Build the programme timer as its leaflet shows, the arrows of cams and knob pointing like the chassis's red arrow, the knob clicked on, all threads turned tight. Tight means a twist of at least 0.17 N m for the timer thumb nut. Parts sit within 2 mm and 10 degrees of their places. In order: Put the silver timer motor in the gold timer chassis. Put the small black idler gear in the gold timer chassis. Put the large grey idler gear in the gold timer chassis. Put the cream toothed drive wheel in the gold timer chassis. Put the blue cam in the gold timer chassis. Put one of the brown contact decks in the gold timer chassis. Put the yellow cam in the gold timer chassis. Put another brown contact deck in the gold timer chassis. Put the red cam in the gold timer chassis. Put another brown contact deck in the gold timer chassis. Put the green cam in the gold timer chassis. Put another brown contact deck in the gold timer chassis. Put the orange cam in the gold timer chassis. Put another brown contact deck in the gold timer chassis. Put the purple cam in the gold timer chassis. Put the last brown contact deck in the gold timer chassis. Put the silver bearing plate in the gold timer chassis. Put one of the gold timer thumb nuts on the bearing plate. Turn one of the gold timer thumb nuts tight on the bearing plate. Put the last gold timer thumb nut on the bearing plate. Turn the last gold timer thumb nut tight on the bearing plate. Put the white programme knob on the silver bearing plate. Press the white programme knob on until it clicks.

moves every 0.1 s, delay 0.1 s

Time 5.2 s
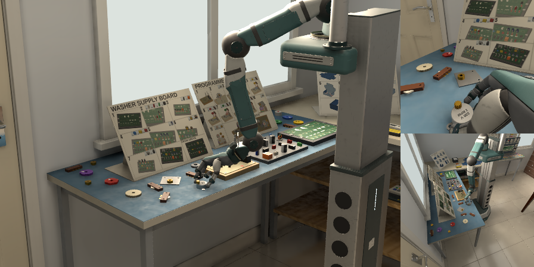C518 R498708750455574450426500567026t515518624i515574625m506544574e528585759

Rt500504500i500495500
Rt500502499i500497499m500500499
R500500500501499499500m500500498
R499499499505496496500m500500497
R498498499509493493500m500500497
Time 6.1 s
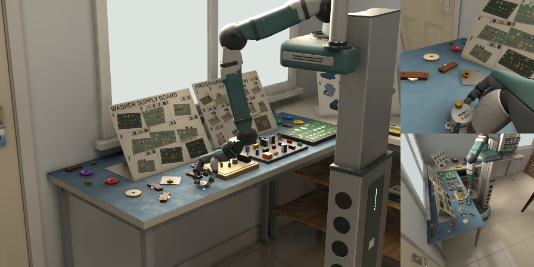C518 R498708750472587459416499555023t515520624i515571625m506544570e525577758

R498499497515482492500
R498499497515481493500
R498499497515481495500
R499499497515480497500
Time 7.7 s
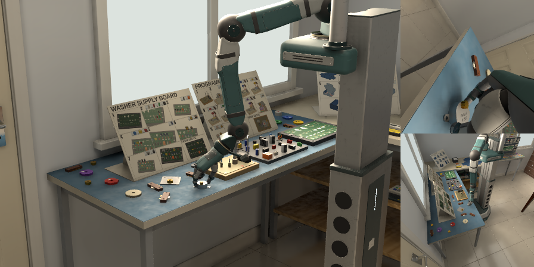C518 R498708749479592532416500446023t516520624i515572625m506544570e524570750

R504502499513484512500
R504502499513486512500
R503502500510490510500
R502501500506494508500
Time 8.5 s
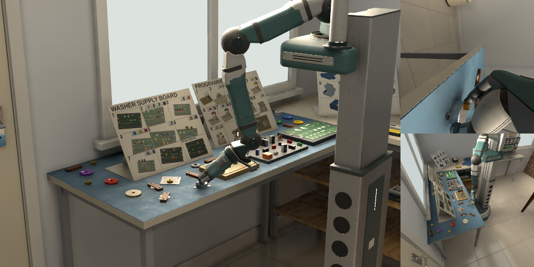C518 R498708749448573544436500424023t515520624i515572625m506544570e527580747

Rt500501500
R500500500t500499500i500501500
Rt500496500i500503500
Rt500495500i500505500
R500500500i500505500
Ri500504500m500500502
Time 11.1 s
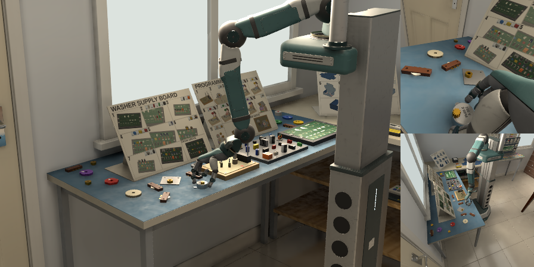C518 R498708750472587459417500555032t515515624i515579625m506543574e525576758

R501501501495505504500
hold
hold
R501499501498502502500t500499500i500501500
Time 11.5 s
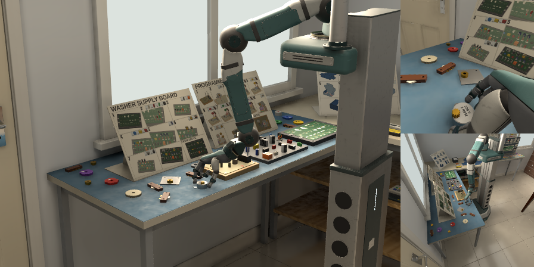C518 R498708750466582455420500560032t515515624i515579625m506543574e526580759

R502499501495504504500
R503500501494505504500
R503501501495504504500
R501501501
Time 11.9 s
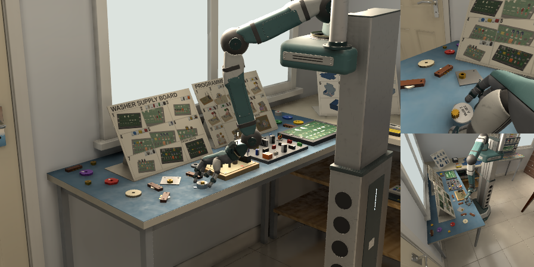C518 R499708750459578452424500565033t515514624i515580625m506543574e527582759

R500501501499501501500
hold
hold
Rt500505500i500495500
hold
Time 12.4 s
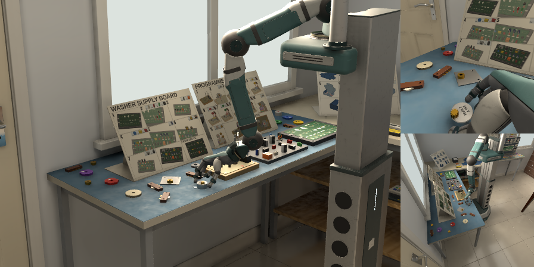C518 R499708750457576451425500566033t515514624i515580625m506543574e527584759

Ri500495500
Rt500504500i500496500
Ri500496500
Rt500503500i500496500
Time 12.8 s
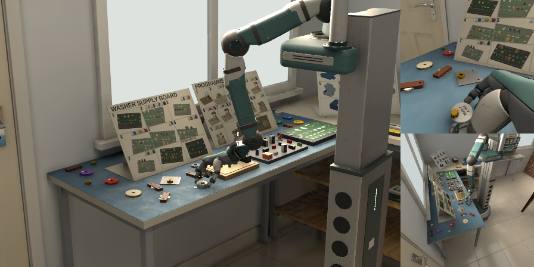C518 R499708750457576451425500566025t515519624i515574625m506543574e527584759

Rt500503500i500501500
Rt499500500i500499500
R500500500501499499500t500501500i501498500m500500499
R500499500505496496500t500501500i500497500m500500497
R499499499509492493500t500502500i500497500
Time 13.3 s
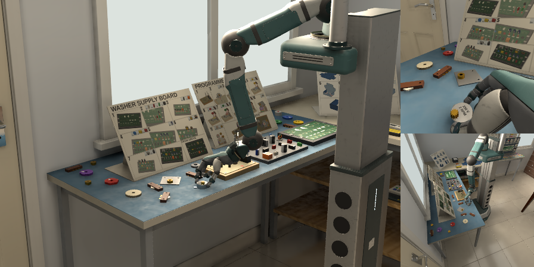C518 R499708750458577452425500566023t515520624i515573625m506543574e527583759

R498498498513488491500
R498498498515485490500t500503500m500500499
R497498498516483490500i500497500m500500499
R497498498516482491500
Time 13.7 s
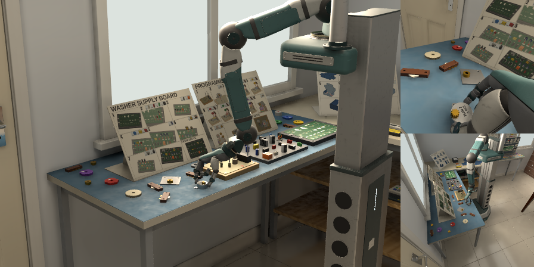C518 R499708750475588461415499553022t515521624i515572626m506543571e525576759

R497499497516481493500i500496499
R498499497515480494500
R499499497515480496500
R499499497515479497500
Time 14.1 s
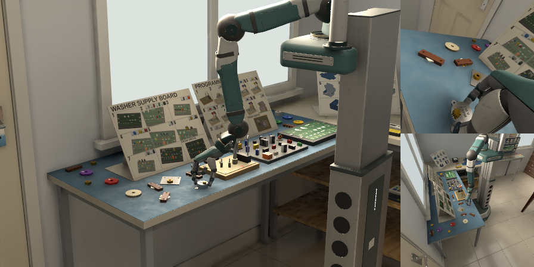C518 R498708750494597478404500527022t515521624i515572625m506543570e523570757

R499499497515479498500
R500500497514479500500
R500500497514479501500
R501500497514479502500
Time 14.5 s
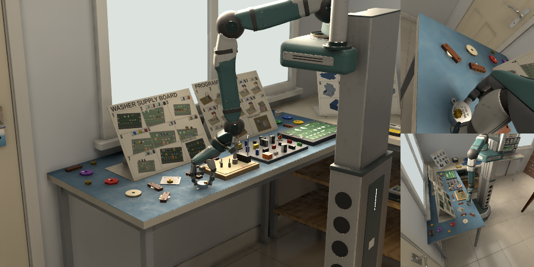C518 R498708750500600499400500496022t515520625i515572625m506543570e523567755

R501500497514479503500
R502500497514480504500
R501500498511484504500
R501500498508489503500
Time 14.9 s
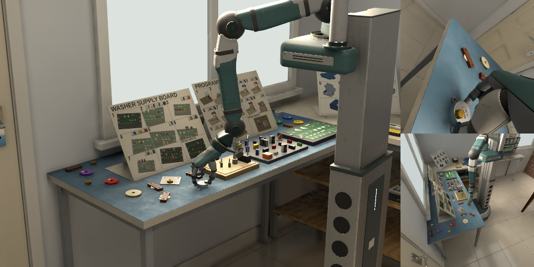C518 R498708750493598520406500466022t515520625i515572625m506543570e523568752

R501501499504494501500
hold
R500501500
hold
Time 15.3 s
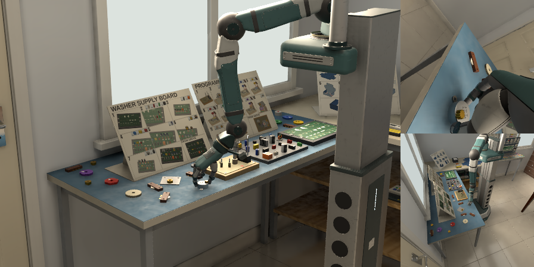C518 R498708749488596526410500456022t515520625i515572625m506543570e523568751

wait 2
Rt500502500i500499500
Rt501500500i500499500
Rt500498500i500502500
Rt500496500i500504500
Rt500495500i500505500
Ri500504500m500500501
Rt500498500m500500502
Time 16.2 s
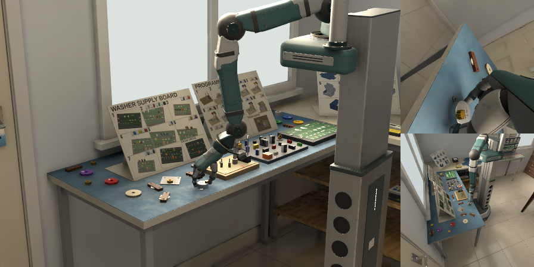C518 R498708749488596526410500457028t515517625i515575625m506543570e523569751

Rm500500503
Ri500501500m500500503
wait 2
R501499501497505499500t500499500i500502500
R501498501493509498500
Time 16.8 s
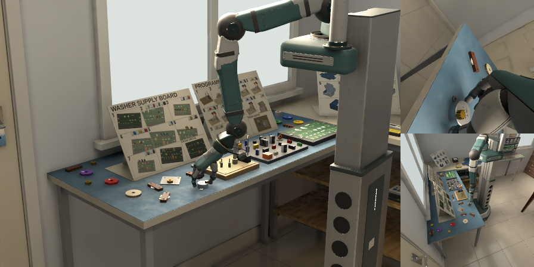C518 R498708749488596526410500457031t515515625i515578625m506543574e523569751

R501498501492511498500
R501499501493509498500
R501500501496505498500
R500500501499502499500
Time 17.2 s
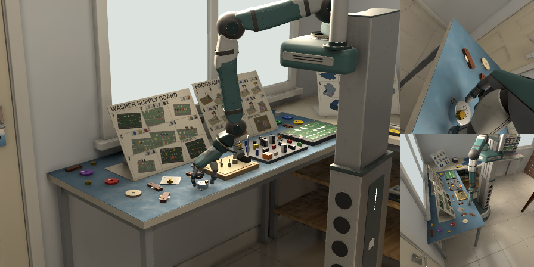C518 R499708749494598517405499470032t515514625i515580625m506543574e523568752

R500500500
hold
Rt500506500i500495500
hold
Ri500495500
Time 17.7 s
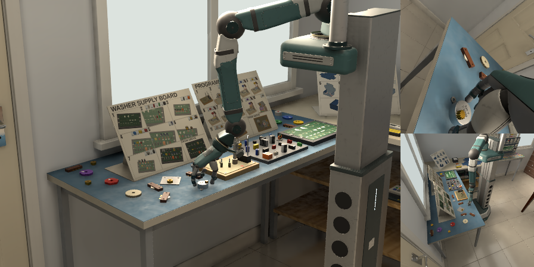C518 R499708749495599516404500471031t515515625i515579625m506543574e523567752

Rt500505500i500495500
Rt500504500i501500500
Rt500505500i500501500
Rt500501500i500498500
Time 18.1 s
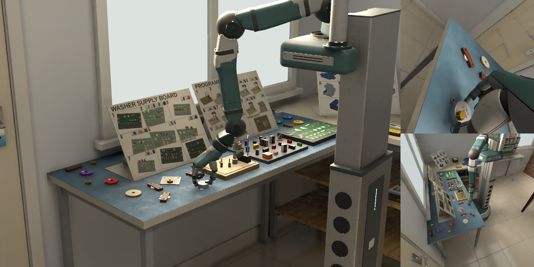C518 R499708749495599516404500471023t515521625i515574625m506543574e523567752

Rt500502499i500496500m500500498
R500500500500501500500t500502499i500495500m500500497
R500500501497504499500t500503499
R500500501495507499500m500500498
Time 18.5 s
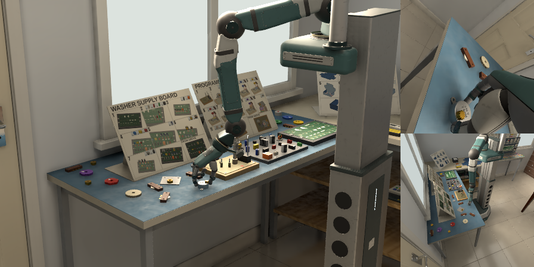C518 R499708749495599516404500471022t515522624i515574626m506543572e523567752

R499500501494508499500
R499500501495507499500
R500500501497504499500
R500501500
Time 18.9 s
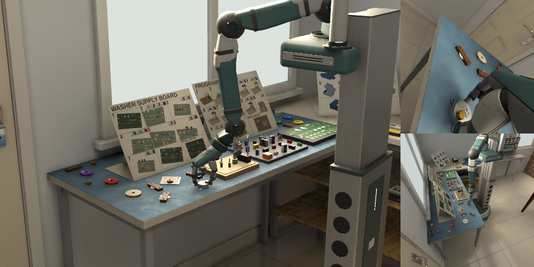C518 R499708749498600509402500482022t515522624i515573626m506543570e523567753

hold
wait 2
Rt500507499i501493499m500500499
R500499501t501511498i502489498m500500497
R500491501t501512498i502488498
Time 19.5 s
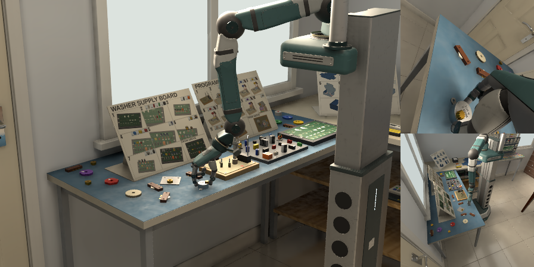C518 R499708749498600508401500483021t515522624i515573626m506543570e523567753

R501481501t501513497i501488497m500500497
R504474507500502500500m500500497
R509474516500505500500m500500497
R517480531500508500500t501511498m500500497
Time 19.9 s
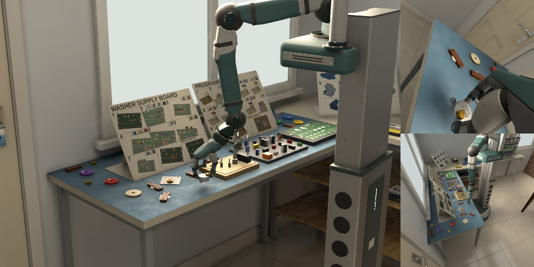C518 R500700751498600508401500485020t515523624i515573625m506544566e522561754

R523488541500511500500
R521494537500511500500
R514497527500508500500t501512498i502488498m500501499
R507499515
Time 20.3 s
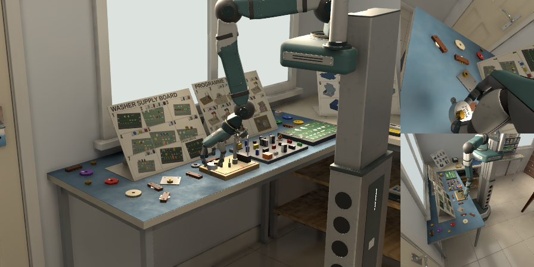C518 R509695767499600508400499500020t515523624i515572625m506544563e522556768

hold
R501500502
R501500501500501500500
hold
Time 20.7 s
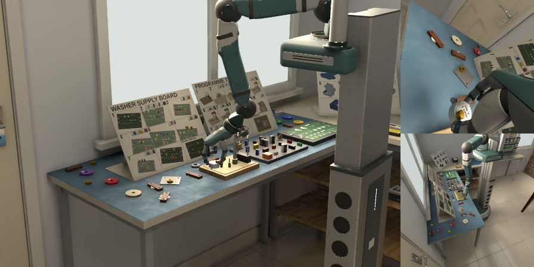C518 R510695768500600509400500501020t515523624i515573625m506544563e522556769

hold
R499489504
R499479510500503499500
R501478526500507499500
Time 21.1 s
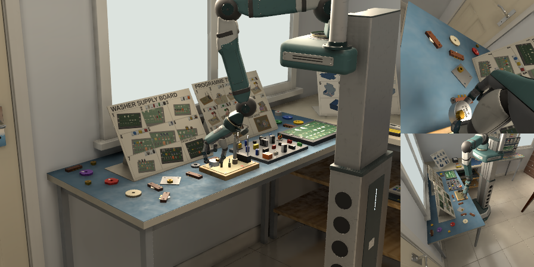C518 R509692769500600509400500502020t515523624i515573625m506544563e522554770

R502484542501511500500
R503499548501512500500
R503513544500511499500
R503520529500508499500
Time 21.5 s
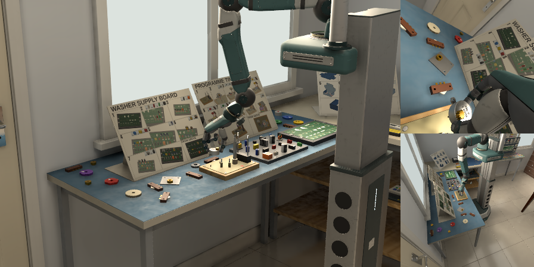C518 R510689785502600509402500518020t515523624i515573625m506545563e525548782

R502519515
R501512506501501500500
hold
hold
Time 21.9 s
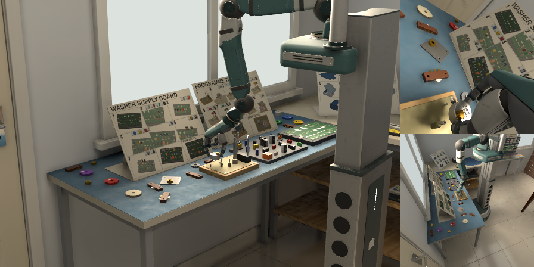C518 R511695791503600509403501523020t515523624i515573625m506544563e527555788

hold
R501505501500501501500
R501510501500502501500
R501511501500502501500
R500508501500501501500
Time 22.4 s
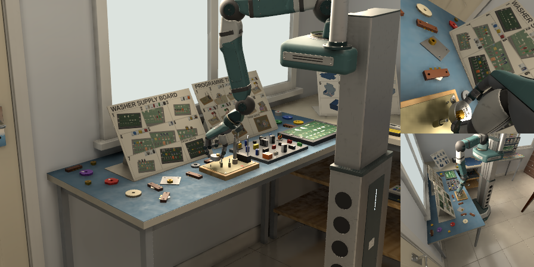C518 R511697791502600509403500524020t515523624i515573625m506545563e527557788

R500504500500501501500
R500501500
hold
hold
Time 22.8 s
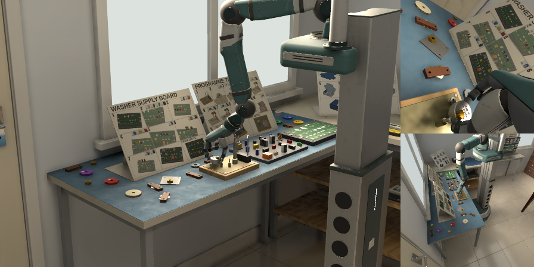C518 R511700792501600508403499525020t515523624i515573625m506545563e527560788

R500502499
R500504499500499500500
R500505499
R501506500
R501505500
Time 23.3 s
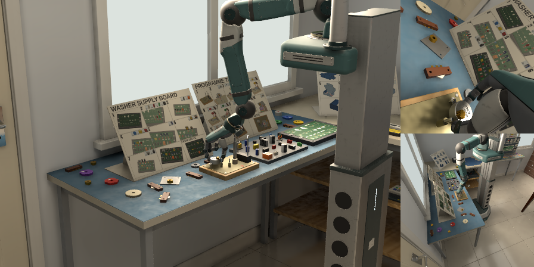C518 R511701791501600509403499525020t515523624i515572625m506545563e527561788

hold
hold
R501494500
R501486500
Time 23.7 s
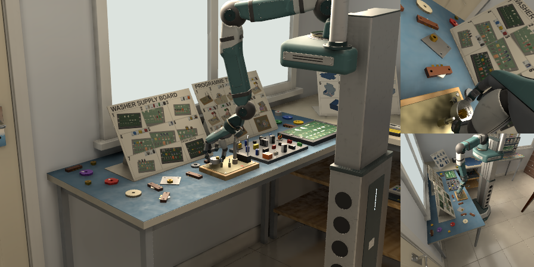C518 R511701791501600509403499525020t515524624i515573625m506544563e527562788

R500488500500500500500
R501495500
hold
hold
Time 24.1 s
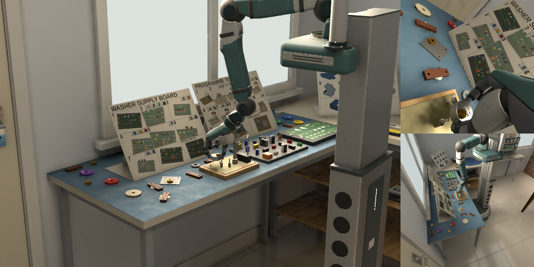C518 R511697791501600508403499525020t515523624i515572625m506544563e527558788

R499497500500499500500
R499494499501499500500
hold
hold
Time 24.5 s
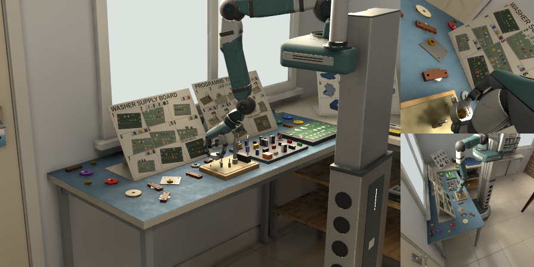C518 R511696791501600509403499524020t515523624i515572625m506545563e527557788

hold
R501504500
R501509500
R501510500500500500500
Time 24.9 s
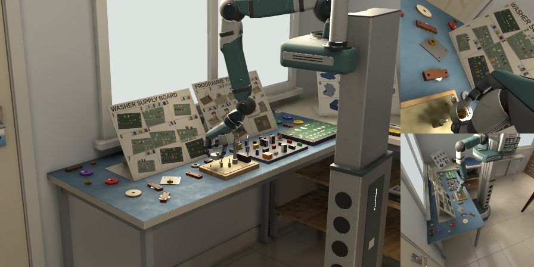C518 R511697791501600509403499524020t515523624i515572625m506544563e527557788

R500508500
R500504500
hold
hold
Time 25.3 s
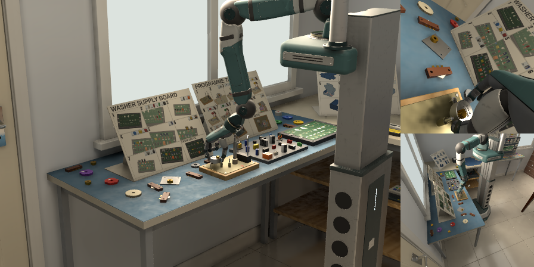C518 R511700791501600509403499524020t515523624i515572625m506545563e527560788

R500502499
R500504499
R500504500
R500503500
R500502500
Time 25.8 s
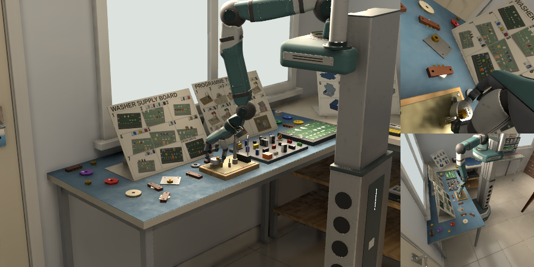C518 R511701791501600509403499524020t515523624i515572625m506545563e527562788

hold
hold
R500493500
R500486500500499500500
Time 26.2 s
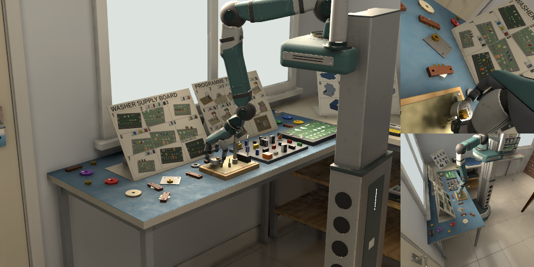C518 R511702791501600509403499524020t515523624i515572625m506545563e527562788

R500488500
hold
R500499500500500500500
hold
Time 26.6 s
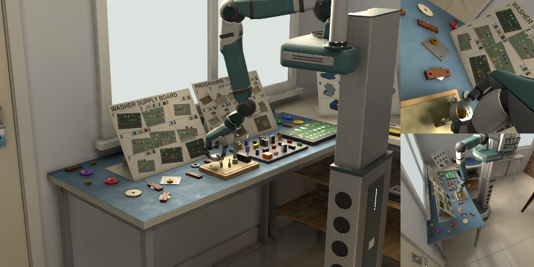C518 R511698791501600509403499523020t515523624i515572625m506545563e527558788

R500499500
R500496500501499500500
R500493500
R500494500
hold
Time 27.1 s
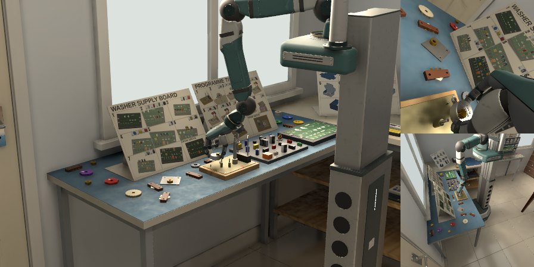C518 R511696791501599510402499522020t515523624i515572625m506545563e527557788

hold
hold
R500505500
R501509500499501500500
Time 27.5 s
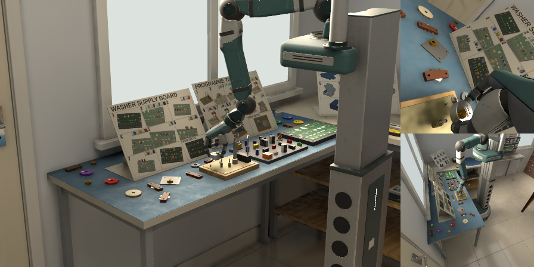C518 R511697791501599510402499522020t515523624i515572625m506545563e527557788

R501510500
R500508501499501499500
hold
R500501500500500500500
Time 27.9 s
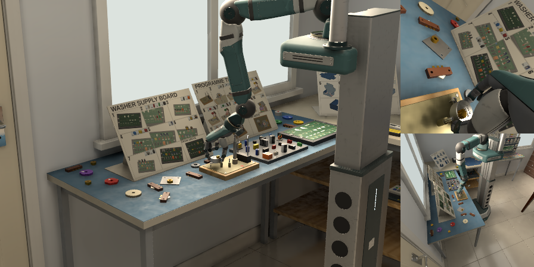C518 R511700791502600509403500523020t515523624i515572625m506544563e527560788

hold
hold
R500502500
R500504500501499501500
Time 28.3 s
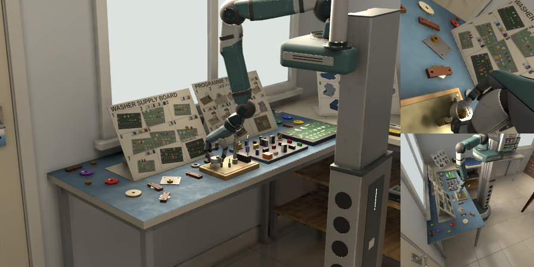C518 R511700791502600509403500523020t515523624i515572625m506545563e527561788

R500505500
R500504500
hold
R500501500
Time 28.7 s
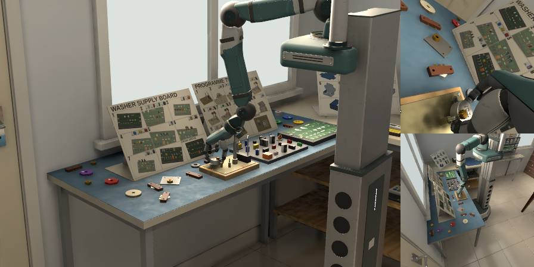C518 R511702791501600510403498523020t516523624i515572625m506545563e527562788

hold
hold
R500502500
R500504500500500499500
